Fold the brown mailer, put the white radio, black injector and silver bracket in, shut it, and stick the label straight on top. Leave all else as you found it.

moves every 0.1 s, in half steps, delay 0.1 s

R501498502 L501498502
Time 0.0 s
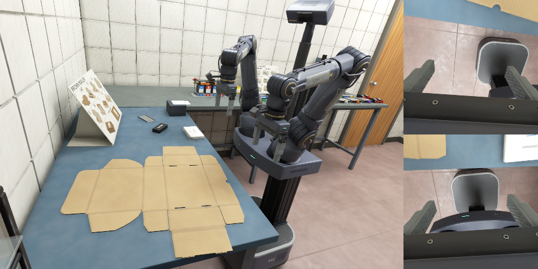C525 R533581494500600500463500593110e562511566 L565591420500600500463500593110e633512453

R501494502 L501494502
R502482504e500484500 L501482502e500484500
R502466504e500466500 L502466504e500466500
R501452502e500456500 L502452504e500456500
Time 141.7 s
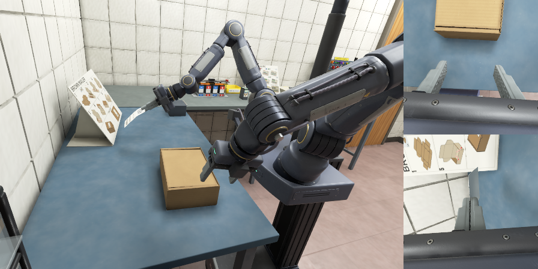C525 R442585477416549478548587513000e533500527 L518586368474589537595518525072e603498358

R462508370494500520500
R466508383493500519500
R482502433496500511500
R496498482498500505500
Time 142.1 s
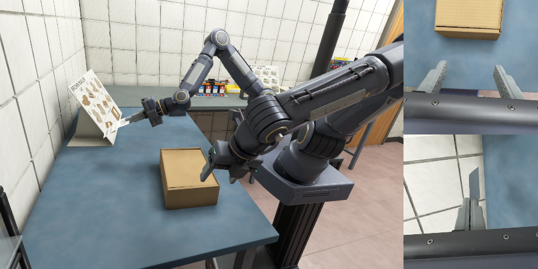C525 R433588448410535476534594509000e516512509 L518586368474589537595518525072e603498358

hold
hold
hold
hold
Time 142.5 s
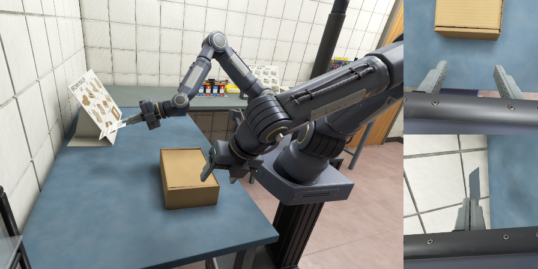C525 R433587447409534476533594509000e516512509 L518586368474589537595518525072e603498358

R500498504
hold
R500498504
hold
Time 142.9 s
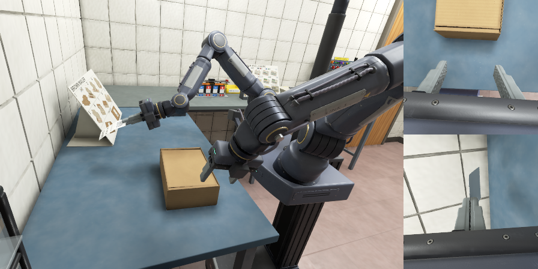C525 R433587448409534476533594509000e516512509 L518586368474589537595518525072e603498358

hold
hold
B497502500
B489507500
B478513500
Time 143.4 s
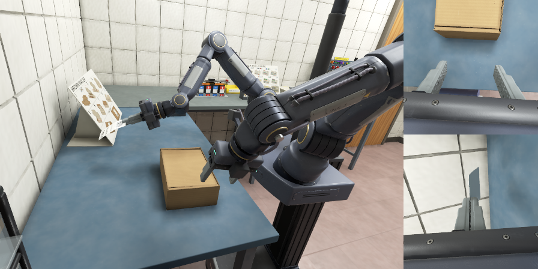C525 R434588447409534476533594509000e518512508 L519586368474589537595517525072e605498358

B468519500
B460523500
B453528500
B447531500
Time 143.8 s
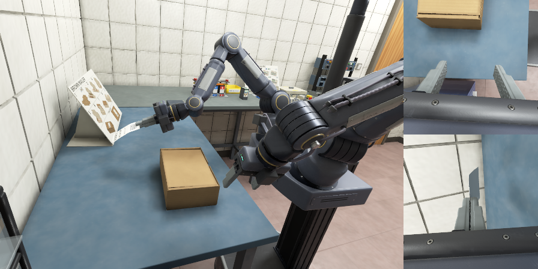C525 R452587442409534476533594509000e536512503 L538586362474589537595518525072e623498352

B445532500
B442534500
B444534500
R501500502 B446533501
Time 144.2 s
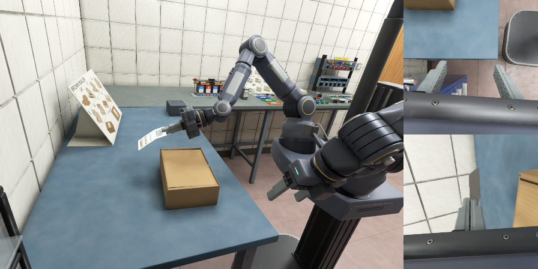C525 R479587433409534476533594509000e563512494 L565586353474589537595518525072e649498343

B451529501
B457525500
B465521500
B473516500
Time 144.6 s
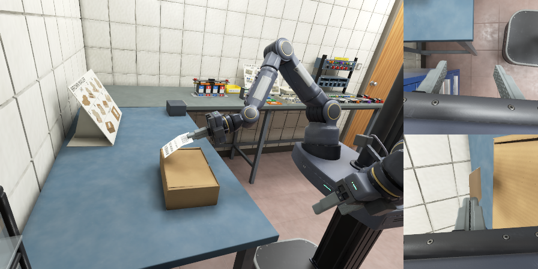C525 R500587426409534476533594509000e583512487 L586586346474589537595518525072e670499336

B484509500
hold
hold
hold
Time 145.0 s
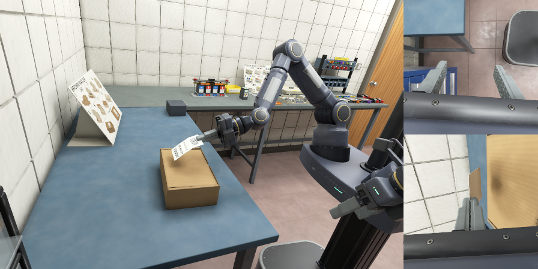C525 R504587424409534476533594509000e588512486 L590586345474589537595518525072e675498335

hold
hold
hold
hold
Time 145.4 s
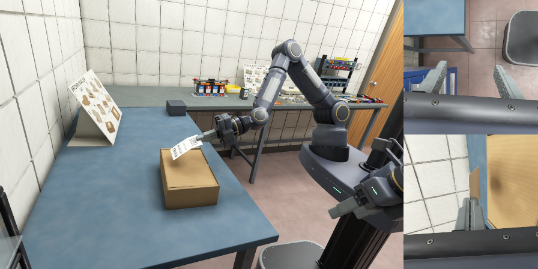C525 R504587424409534476533594509000e588512486 L590586345474589537595518525072e675498335

R503502501
R505518493
R508534485500502500500
R505538487
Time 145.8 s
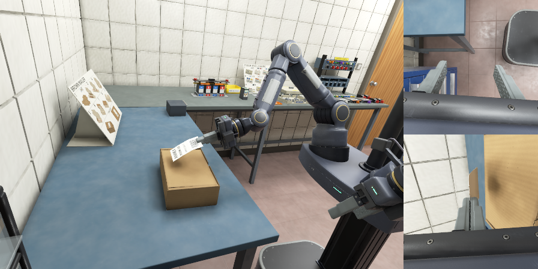C525 R505590423409534476533594509000e587513485 L590586345474589537595518525072e675498335

R503534496
R504530503
R507530505
R511528504
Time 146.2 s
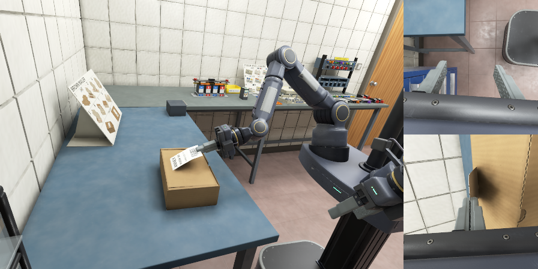C525 R506598422409534477533594509000e582519482 L590586345474589537595518525072e675498335

R511526504
R511524504
R509524505
R506520504
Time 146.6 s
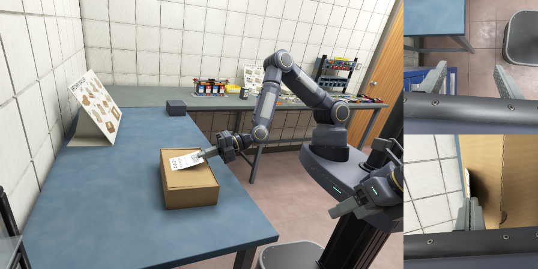C525 R508604422409534477533594509000e580523482 L590586345474589537595518525072e675498335

R504516503500500500510
R504508503500500500508
R501498502500500500513
R501494502
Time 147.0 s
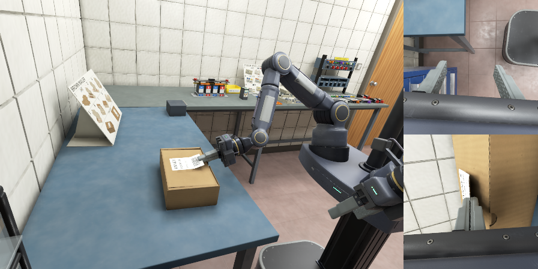C525 R508606423409534477533594509007e579524481 L590586345474589537595518525072e675498335

R503490501
hold
hold
hold
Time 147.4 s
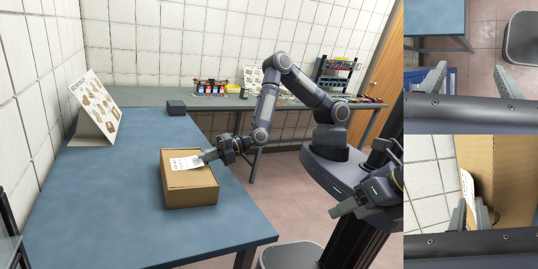C525 R508605422409534477533594509013e579523481 L590586345474589537595518525072e675498335

R504498503
R514496507
R527494509
R536492511
R536490510
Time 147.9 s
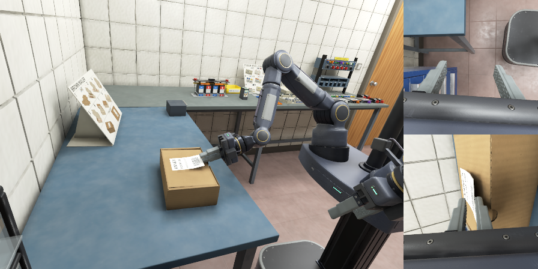C525 R511605423409534477533594509013e580522482 L590586345474589537595518525072e675498335

R523492507
hold
hold
R501498502
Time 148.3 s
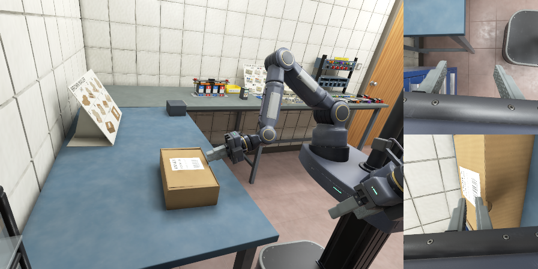C525 R515604424409534477533594509013e581520483 L590586345474589537595518525072e675498335

R501498502501500497496
R494494501506502480500
R487490500510502460500
R485488496509500458497e542446478
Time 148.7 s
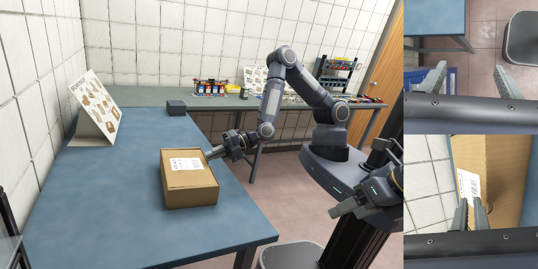C525 R514603424413544479543590511008e583518483 L590586345474589537595518525072e675498335

R487492495508498465500e538458464
R488494497508500470500e528472462
R483496497506500475500e514488469
R472506491503500483500
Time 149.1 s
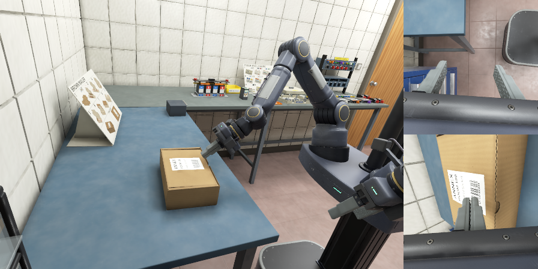C525 R510602423428567482565574516001e591508476 L590586345474589537595518525072e675498335

R467522491502500490500
R476536496502500495500
R487532500
R487504500
